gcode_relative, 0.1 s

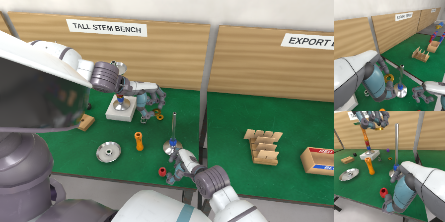R 474 -59 51, -14 56 -82, 96 27 1, 28, tips 24 25 133, 25 91 135, 9 54 93. L 592 47 229, -9 -43 -90, -97 24 -1, 16, tips 25 -32 134, 26 -82 135, 9 -55 79. Base. Camera 56 -215 865, 64 26 -73, 39 -92 1

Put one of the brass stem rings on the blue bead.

T1 G91 G1 X0.0 Y0.0 Z0.0 A0.0 B0.0 C0.0 S28.2
T2 G91 G1 X5.2 Y-10.0 Z6.7 A0.0 B0.0 C0.0 S0.9
